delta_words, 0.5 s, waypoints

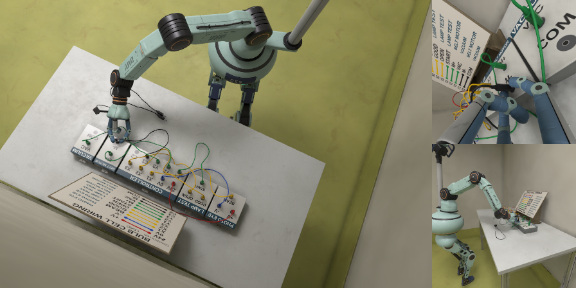R -255 1457 466, -8 45 -89, 15 89 43, 27, tips 0 28 100, 14 10 147, -17 10 146. Base. Camera 1531, 11 95 30, 99 -11 0

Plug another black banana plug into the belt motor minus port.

R right 4 up 28 near 4 tipaway 3 ccw 2 tipleft 4 open 1t500500503i502499499m500500501
